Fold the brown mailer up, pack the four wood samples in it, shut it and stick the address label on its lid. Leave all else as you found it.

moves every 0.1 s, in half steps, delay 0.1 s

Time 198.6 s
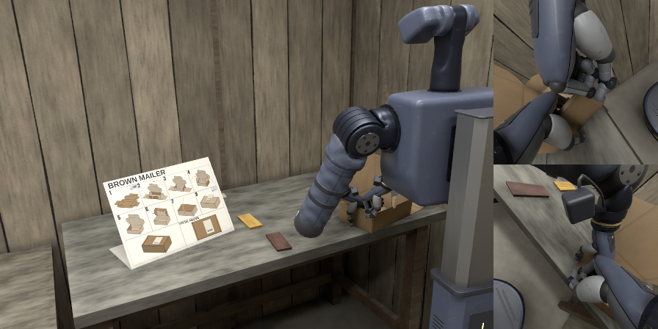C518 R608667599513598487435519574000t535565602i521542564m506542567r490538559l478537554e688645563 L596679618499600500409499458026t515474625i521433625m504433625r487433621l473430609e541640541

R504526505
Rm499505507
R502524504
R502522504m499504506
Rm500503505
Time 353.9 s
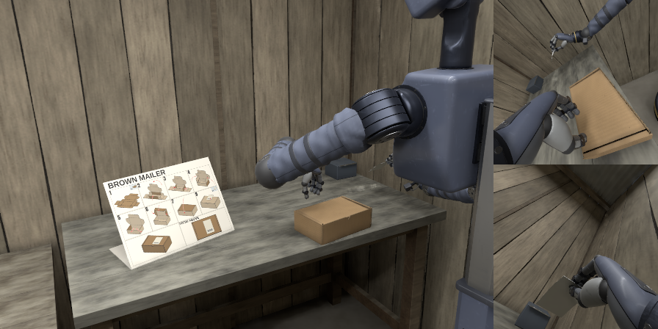C518 R646641685455524586489403522000t515543623i521552626m504553624r488544619l472549609e683630566 L554646614501600501422502438038t515479624i521427625m504427625r487427622l473424609e513594525

hold
hold
R473498466
R444498436500498500500
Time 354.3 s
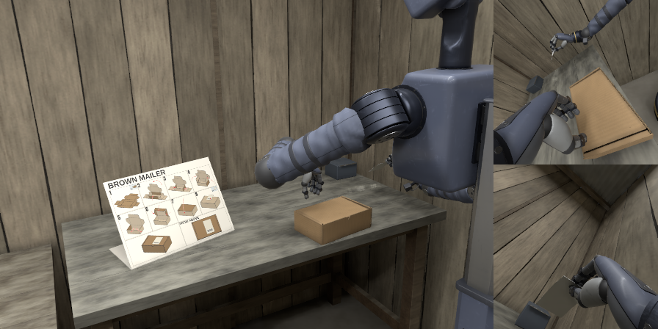C518 R646641684455524586489403522000t515543623i521552626m504553624r488544619l472549609e682630564 L554646614501600501422502438038t515479624i521427625m504427625r487427622l473424609e513594525

R433500423
R434498425500498500500
R435500427500496500500
R435500427
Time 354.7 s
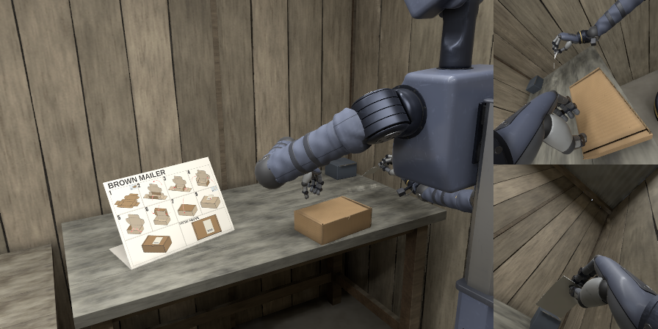C518 R631641668454525585488403522000t515543623i521552626m504553624r488544619l472549609e677634548 L553646614501600501422502438038t515479624i521427625m504427625r487427622l473424609e513594525

R435500427503496501500
R435498427
R435498427500498500500e489498448
R433498428500496500500e505496458
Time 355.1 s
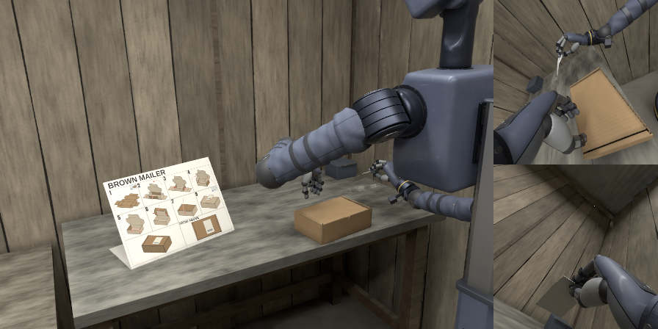C518 R617641651452524585488403521000t515543623i521552626m504553624r488544619l472549609e672634535 L554646614501600501422502438038t515479624i521427625m504427625r487427622l473424609e513594525

R435500427e505494464
R437500428500496500500t503523489m501490494e504494465
R435500427e503494470
R433500428e502496475
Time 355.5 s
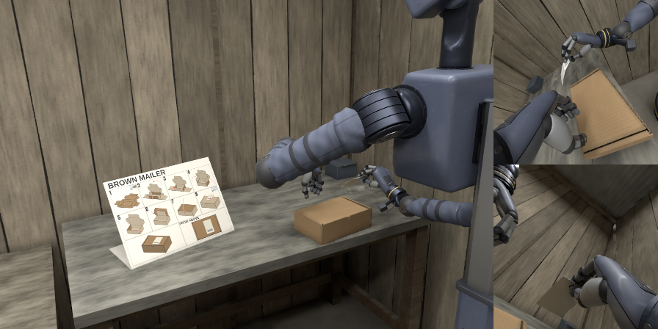C518 R602641635450524583487403521000t515543623i521552626m504553624r488544619l472549609e672632526 L554646614501600501422502438038t515479624i521427625m504427625r487427622l473424609e513594525

R435500427500496500500e500496480
R435504431e497496488
R432520444e488502508
R435538460e481508526 L504502503
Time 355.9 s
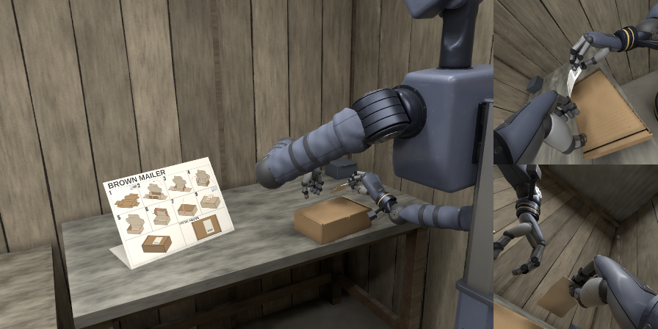C518 R587641619449524583487403521000t515543623i521552626m504553624r488544619l472549609e671632524 L553646614501600501422502438038t515479624i521427625m504427625r487427622l473424609e513594525

R462540476e494506529 L521506517
R493532486500498500500e511504524 L539510532
R508528489497498499500e519502517 L551514538
R512526488494498496500e520502510 L553514537
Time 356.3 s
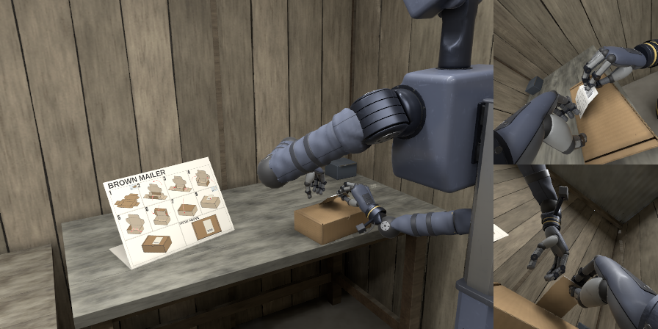C518 R581650613449525582487403521000t515543623i521552626m504553624r488544619l472549609e672633529 L559648619502600501422502438038t515479624i521427625m504427625r487427622l473424609e519595531

R510524489487500491500e522498494 L548512537
R504522489478500486500e515496475 L543514535
R502518495472500482500e508492465 L533526524
R503514496473500484500e501492464 L522538514501502502500
